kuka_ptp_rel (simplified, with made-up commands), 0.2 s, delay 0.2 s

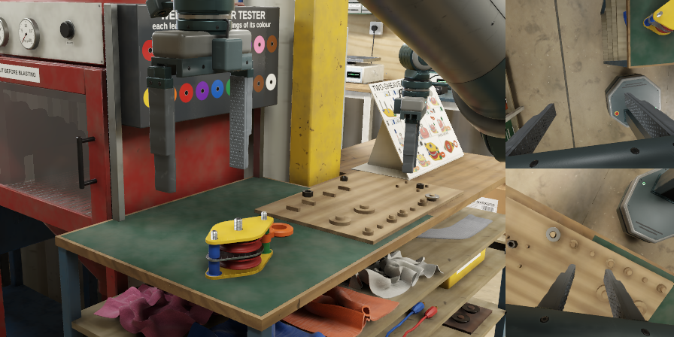R joints 93 74 -91 123 -89 90 34, 465 -409 119, 0 1 -100, -26 96 1, 53. L joints -10 116 23 125 118 -85 42, 408 417 283, 0 0 -100, 0 -100 0, 128. Torso joints 733. Base. Camera -68 985 474, 56 -79 -25, -81 -58 2

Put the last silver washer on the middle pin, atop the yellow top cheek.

R: PTP_REL {A1 -2.41, A2 2.78, A3 -0.62, A4 -2.38, A5 -1.53, A6 -2.36, A7 -1.54}
R: GRIP(50.4)
L: PTP_REL {A1 -0.08, A2 0.03, A3 0.01, A4 -0.06, A5 0.00, A6 0.03, A7 -0.04}
